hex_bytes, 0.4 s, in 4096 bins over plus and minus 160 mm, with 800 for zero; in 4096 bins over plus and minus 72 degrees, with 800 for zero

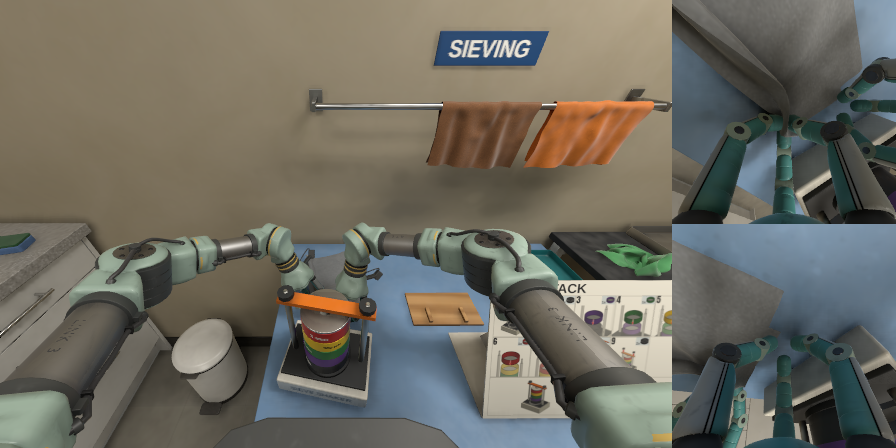R 27 617 407, -14 97 -20, 2 -20 -98, 18, tips 0 -17 147, 15 9 146, -15 9 146. L -69 618 446, 37 92 -12, 93 -36 8, 2, tips 0 10 146, 7 -4 145, -8 -5 145. Base. Head 0 36. Camera 1441, 0 59 81, 100 0 0

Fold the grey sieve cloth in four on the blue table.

81082A830800800800DEA800800800800800800800800800800800800800800800FFF800800800800800800800800800800800800800800
